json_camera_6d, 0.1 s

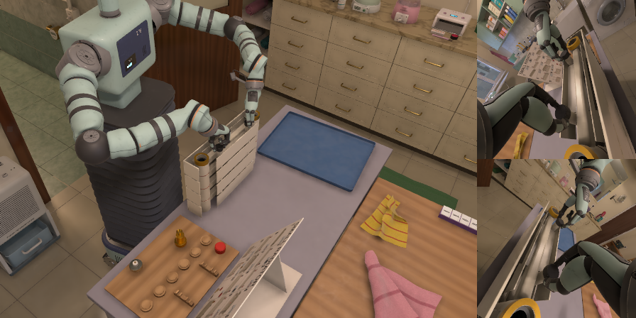R -62 -39 1291, -5 73 68, 82 -36 45, 12, tips 13 22 104, 13 56 105, 5 37 58. L 37 -132 1392, -3 72 70, 2 -70 72, 11, tips 12 -23 104, 12 -57 106, 6 -36 57. Base. Camera 1968, 4 -72 -69
{"right": {"position": [-0.062, -0.039, 1.291], "rotation": [-0.576, -0.581, 0.575, 0.816, -0.364, 0.449], "gripper": 0.012, "thumb": [0.013, 0.022, 0.104], "index": [0.013, 0.056, 0.105], "middle": [0.005, 0.037, 0.058]}, "left": {"position": [0.037, -0.132, 1.392], "rotation": [-0.999, -0.035, -0.006, 0.020, -0.697, 0.716], "gripper": 0.011, "thumb": [0.012, -0.023, 0.104], "index": [0.012, -0.057, 0.106], "middle": [0.006, -0.036, 0.057]}, "base": [0.000, 0.000, 0.000]}

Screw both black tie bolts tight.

{"right": {"position": [-0.062, -0.041, 1.292], "rotation": [-0.142, -0.689, 0.711, 0.989, -0.064, 0.136], "gripper": 0.000, "thumb": [0.014, 0.032, 0.101], "index": [0.014, 0.046, 0.102], "middle": [0.005, 0.037, 0.055]}, "left": {"position": [0.036, -0.133, 1.391], "rotation": [-0.877, -0.356, 0.323, 0.479, -0.597, 0.644], "gripper": 0.000, "thumb": [0.013, -0.030, 0.102], "index": [0.014, -0.044, 0.103], "middle": [0.006, -0.036, 0.055]}, "base": [0.000, 0.000, 0.000]}
